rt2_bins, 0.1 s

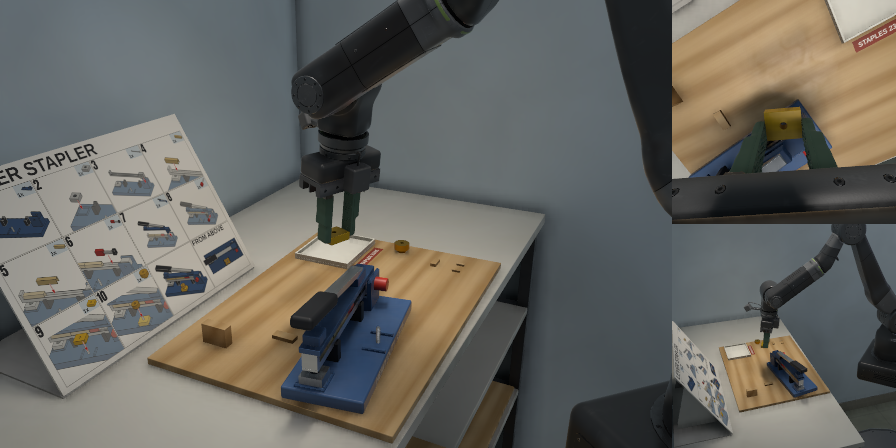R 515 287 982, 11 5 -99, 38 -93 0, 35. Base. Camera -324 558 1349, 88 -28 -38, -31 -95 -1

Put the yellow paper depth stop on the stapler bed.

0 111 125 131 128 128 144 185 128 128 128
